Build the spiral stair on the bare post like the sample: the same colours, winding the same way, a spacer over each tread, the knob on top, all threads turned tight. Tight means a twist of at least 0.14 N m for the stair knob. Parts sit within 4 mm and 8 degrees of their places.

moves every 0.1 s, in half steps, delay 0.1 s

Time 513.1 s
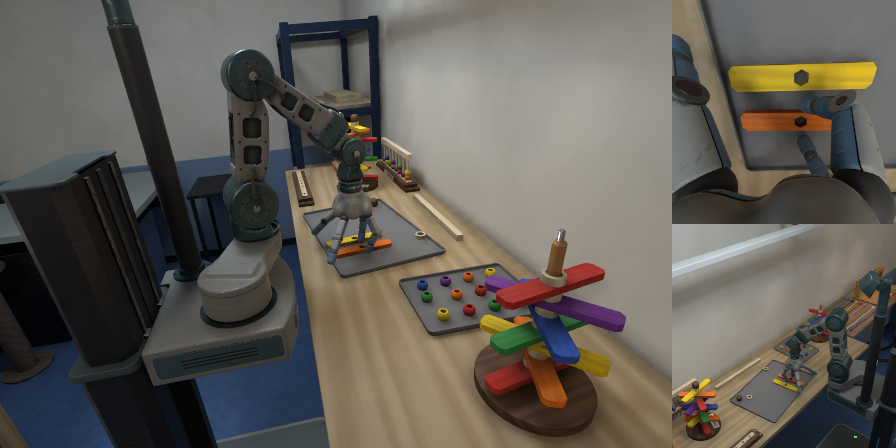C525 R500615474500600500588500452148t500374636i541500658m500541658r374500636e451501451

hold
R500500500
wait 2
Ri496500501m500496501
hold
Ri496500501m500496501
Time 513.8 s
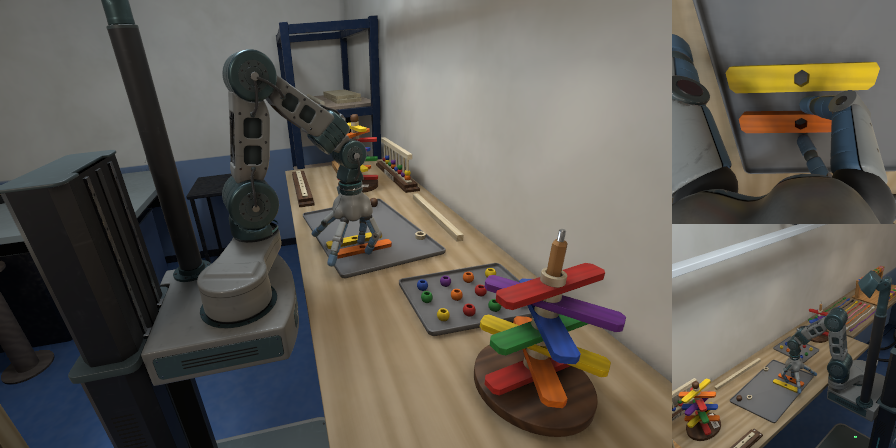C525 R500615474500600500588500452148t500374636i540500658m500540658r374500636e452501452

Ri496500501m500496501
Ri496500501m500496501
Ri496500501m500496501
Ri496500501m500496501
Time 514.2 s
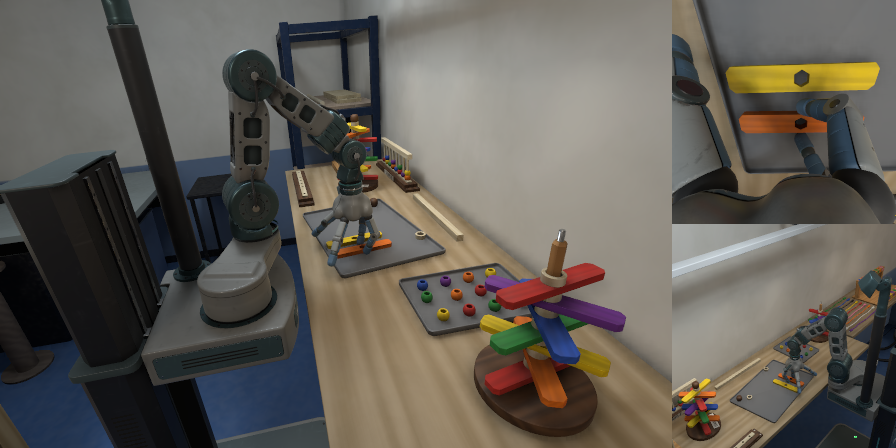C525 R500615474500600500588500452142t500374636i535500659m500535659r374500636e452501452

Ri496500501m500496501
Ri496500501m500496501
Ri496500501m500496501
hold
Rm500496501
Ri496500501
